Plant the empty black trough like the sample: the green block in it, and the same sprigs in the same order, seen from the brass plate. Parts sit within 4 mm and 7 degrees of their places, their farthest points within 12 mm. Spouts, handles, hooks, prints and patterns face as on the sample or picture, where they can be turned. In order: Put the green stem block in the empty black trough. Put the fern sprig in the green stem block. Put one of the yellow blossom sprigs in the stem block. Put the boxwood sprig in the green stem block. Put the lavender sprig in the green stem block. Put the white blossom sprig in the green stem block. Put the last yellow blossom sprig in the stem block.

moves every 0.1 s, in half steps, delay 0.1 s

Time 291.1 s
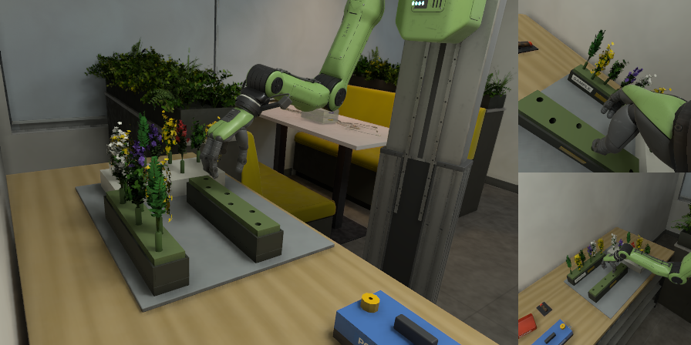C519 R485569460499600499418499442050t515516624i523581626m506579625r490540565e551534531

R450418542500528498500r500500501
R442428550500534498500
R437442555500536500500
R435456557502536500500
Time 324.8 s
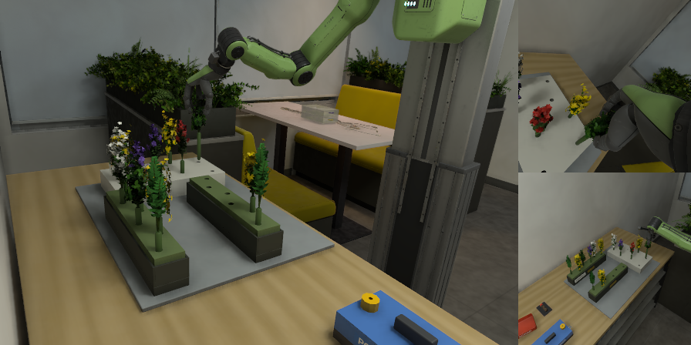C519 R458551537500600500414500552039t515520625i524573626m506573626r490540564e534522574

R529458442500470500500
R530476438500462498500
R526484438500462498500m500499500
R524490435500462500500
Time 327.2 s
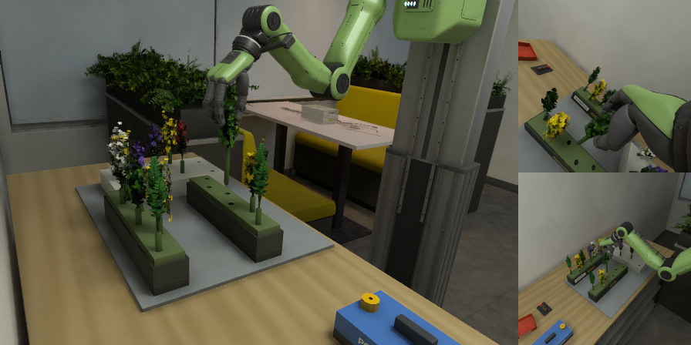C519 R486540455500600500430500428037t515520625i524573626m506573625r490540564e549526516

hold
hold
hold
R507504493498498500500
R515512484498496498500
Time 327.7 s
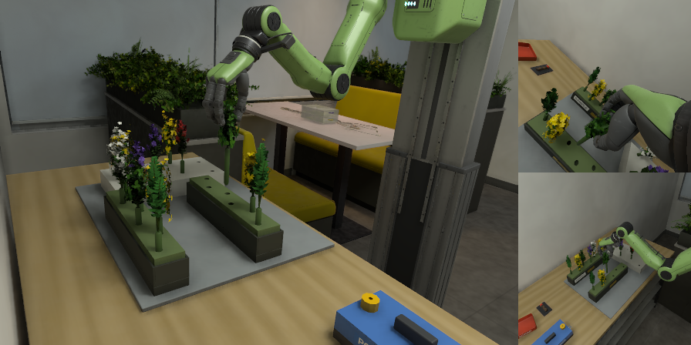C519 R486541454500600500430500428037t515520625i524573626m506573625r490540564e549526516

R515528484
R510540488498500498500
R505540493
R502532498
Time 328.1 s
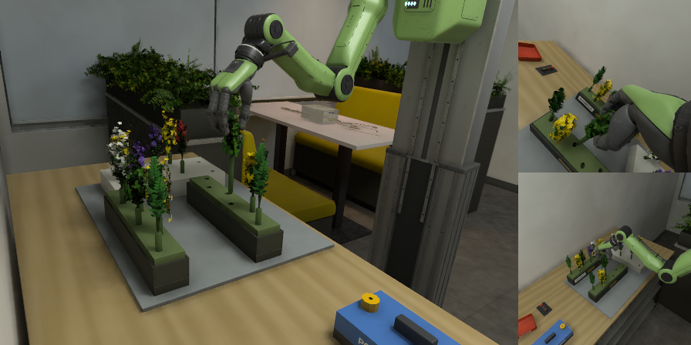C519 R488546452502600499432501427037t515521625i524573626m506573625r490540564e552527516

R500524500
R500518500
Rt501503500i500498500m500498500
hold
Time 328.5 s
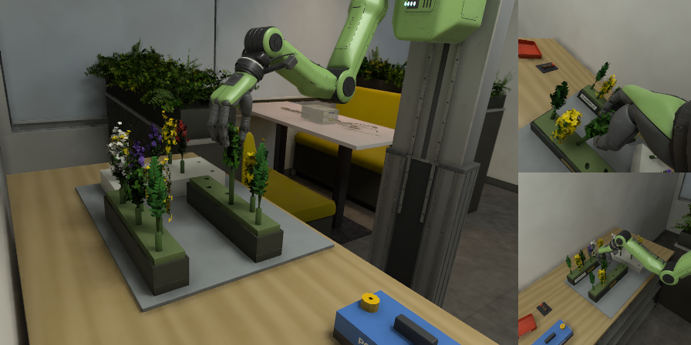C519 R489552451502600499431500427037t515521625i524573626m506573625r490540564e553528517

hold
Rt500502499
hold
hold
hold
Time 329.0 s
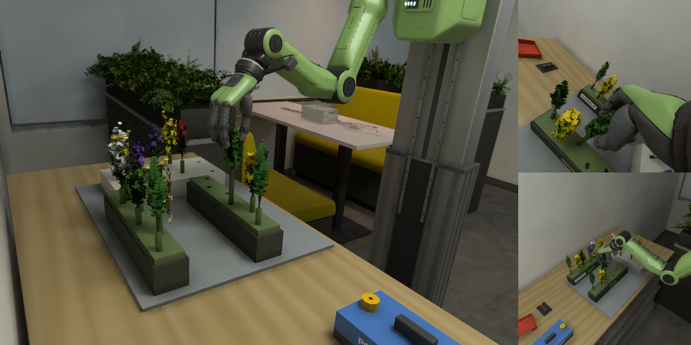C519 R489552451502600499431500427036t515521624i524572626m506572625r490540564e553528517

R500508500t500504499i499498499
R500514500t500511499i499495499m500496499r500500499
R502528500t501517497i499492498m500492498r500500497
R500542500500502500500t501520496i499490498m500490497
R500552500r500500497
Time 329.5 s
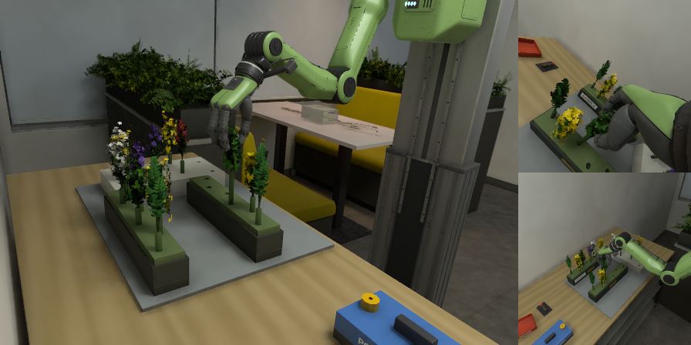C519 R489554451502600499431500427033t515523624i524571625m506571625r490540563e554528517

R500554500i499490498m499490497r500500497
R500548500t501518495
R500536502r500501497
R500522502
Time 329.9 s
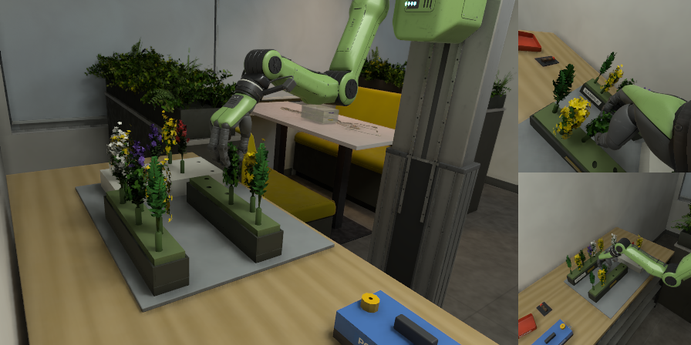C519 R489564451502600499431500428028t515526624i523569625m506569625r490540559e556530519

hold
Rt501515496i499491498r500501499
hold
R500512500t501511497i499493498m500494498
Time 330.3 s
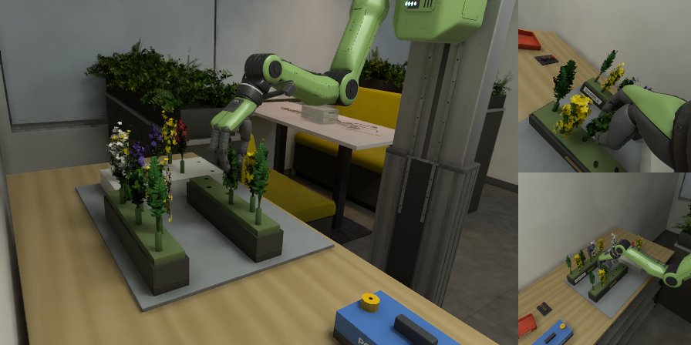C519 R489565451501600498431500428026t515527623i523568625m506569625r490542557e556530519

R500506500t500504499i500498499m500498499
R500500500t500499500i500501500m500501500r500499501
R500500500t500499500i500503500m500503500
R500498500t500498500i500503500m500503500
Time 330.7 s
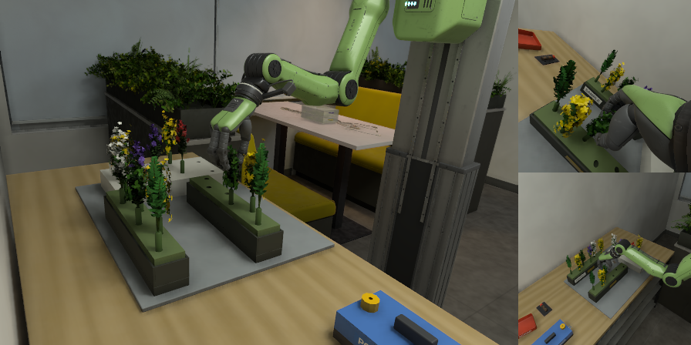C519 R489565451502600499431500428030t515525624i523570625m506570625r490542557e556530519

R500484500t500497500i500504500m500504500
R500464500t500492501i500506501m500506501r500499504
R498434500r500499506
R493416503500502500500i500503500r500499506
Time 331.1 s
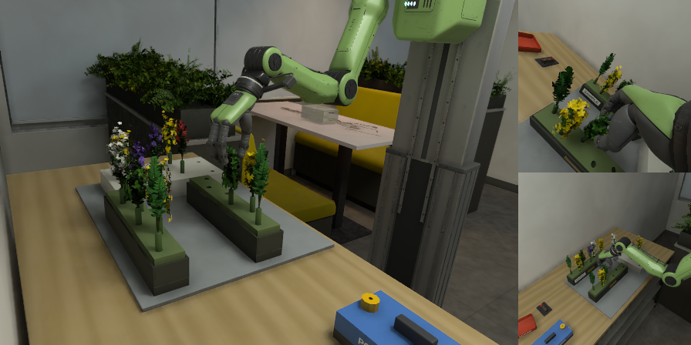C519 R489560452502600499431500428042t515519624i523576625m506576625r490540560e555530519

R469422523500512500500t500494500i500505500m500505500r500500504
R443442544500524500500r500500503
R426464560502532500500
R419478566502534500500
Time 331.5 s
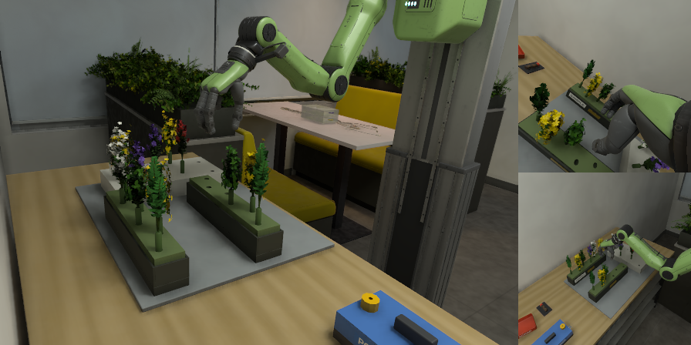C519 R483546456502600498425500434052t515513624i523580626m506580625r490540565e548527519

R416488568502534500500
R416494568502534502500
R416496568502532502500
R416498568502532502500
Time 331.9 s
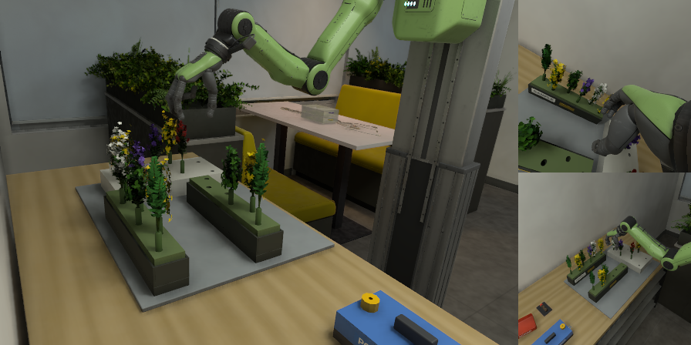C519 R463542472501600499409500458054t515512624i523581626m506581625r490540566e537523527

R416502570502532500500
R418504570502530500500
R421506567502528502500
R428508560502524502500
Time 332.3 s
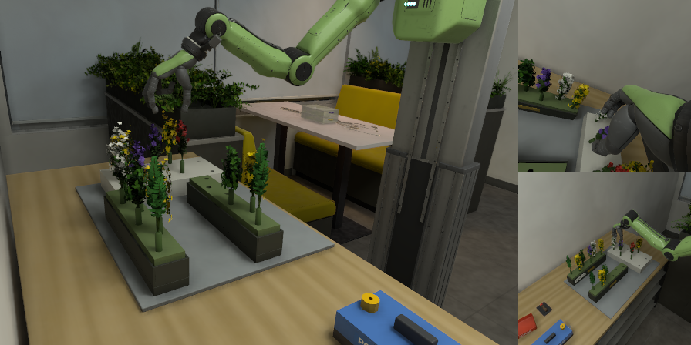C519 R446543487501600500402501480054t515512624i523581626m506581625r490540566e526518534

R445512547500518500500
R466514530500510500500
R485510516
hold
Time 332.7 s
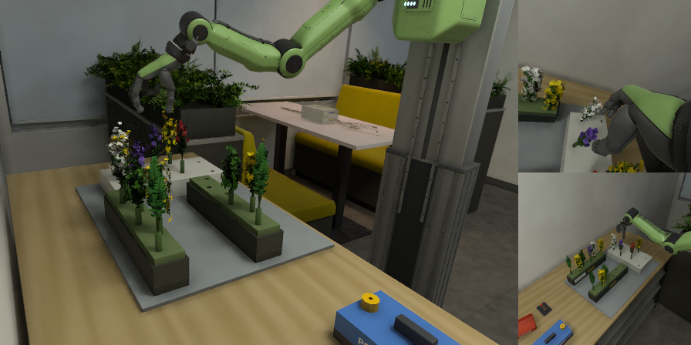C519 R435546495501600500400501491054t515512624i523581626m506581625r490540566e520513537

R502500502500500502500
hold
R500500502500500500500
hold
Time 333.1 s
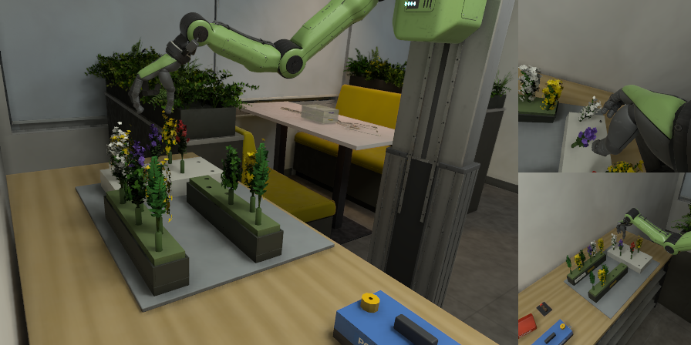C519 R435546496500600500400500491054t515512624i523581626m506581625r490540566e521513538

R500502500
R500512498
R500526498
R500544500500498498500
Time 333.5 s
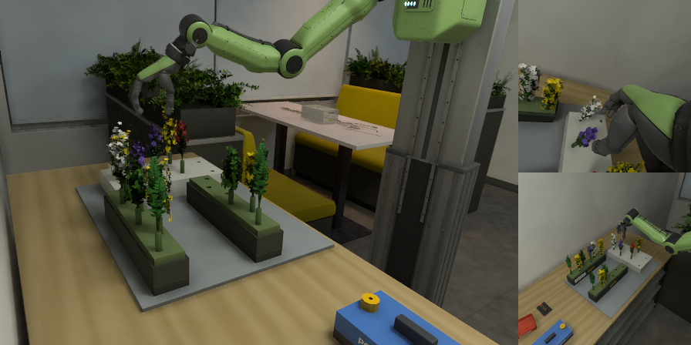C519 R435548496500600500400500491054t515512624i523581626m506581625r490540566e521513538

R500558500500496498500
R500564500500496500500
R500560500500496502500t500504500i500496500m500496500
R502548500500496500500i500499500m500499500
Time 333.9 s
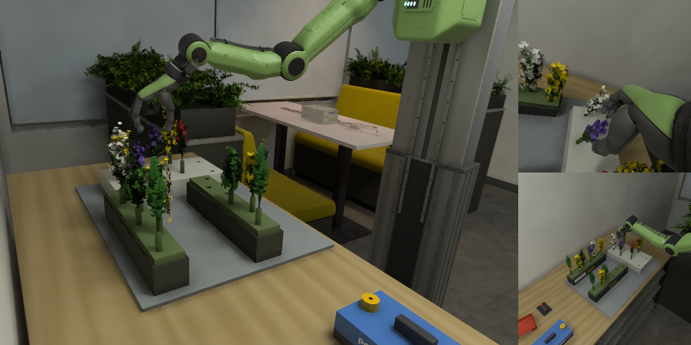C519 R435560496501600500401501488054t515512624i523581626m506581625r490540566e522514537

R502532500i500497500m500497500
R500516500t500502500i500499500m500499500
Rr500500499
Ri500499500m500499500r500501500
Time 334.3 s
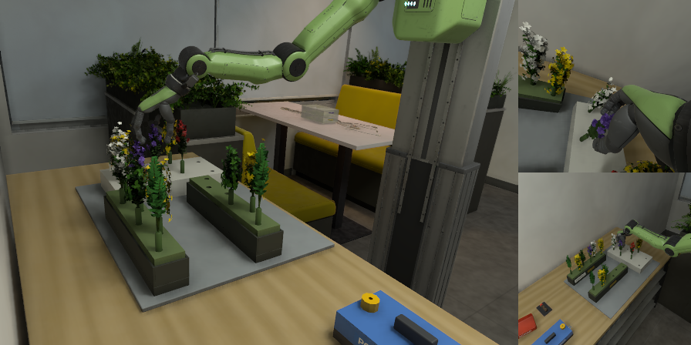C519 R435566496501600500401501487047t515516624i523578626m506578625r490540566e523515537

Rt500503500i500495500m500496500
Rt500504500i500494500m500495500r500500501
Rt500504500i500494500m500495500
Rt500499500i500499500m500495500
Rm500495500
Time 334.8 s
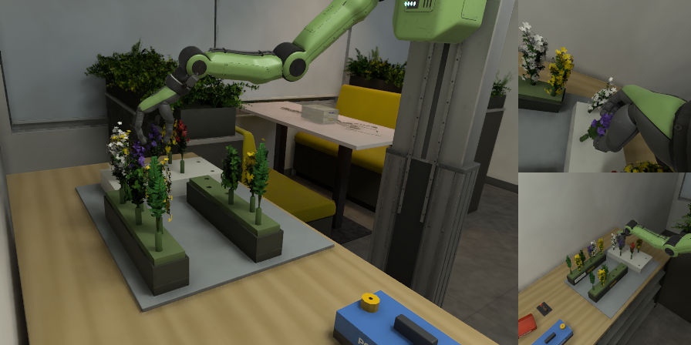C519 R435566496501600500401501487040t515519624i523574626m506574625r490540566e523515537

Rt500502500i500497500m500499500
Rt500504500r500500499
Rr500500498
Ri500498499
